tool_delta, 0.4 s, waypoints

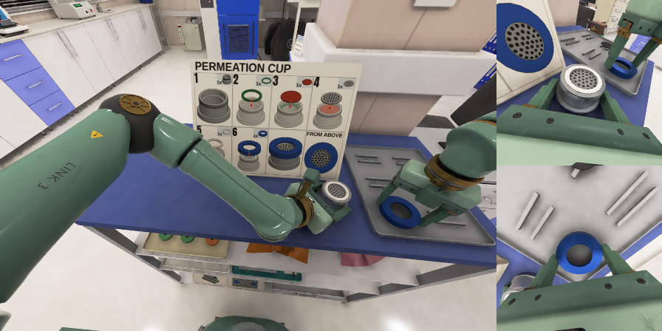R 368 379 204, -1 100 -1, 75 0 -66, 80. L 216 392 244, 81 37 45, 48 -1 -88, 78. Base. Camera 1307, 0 74 67, 100 0 0

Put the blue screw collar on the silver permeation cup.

R497491458500500500490 L500500500500499501491 B500500500
